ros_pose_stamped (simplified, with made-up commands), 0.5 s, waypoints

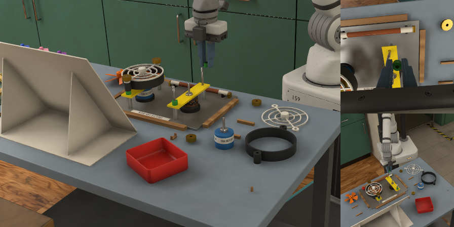R 447 -152 127, 1 -1 -100, -24 97 -1, 15. Base. Camera 1481 894 699, -58 -68 -44, -74 67 -7
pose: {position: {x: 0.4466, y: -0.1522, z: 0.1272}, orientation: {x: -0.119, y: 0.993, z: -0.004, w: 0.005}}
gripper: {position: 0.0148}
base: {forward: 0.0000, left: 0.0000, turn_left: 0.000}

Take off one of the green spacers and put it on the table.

pose: {position: {x: 0.4317, y: -0.0460, z: 0.0589}, orientation: {x: -0.120, y: 0.993, z: -0.004, w: 0.006}}
gripper: {position: 0.0000}
base: {forward: 0.0001, left: 0.0000, turn_left: 0.000}
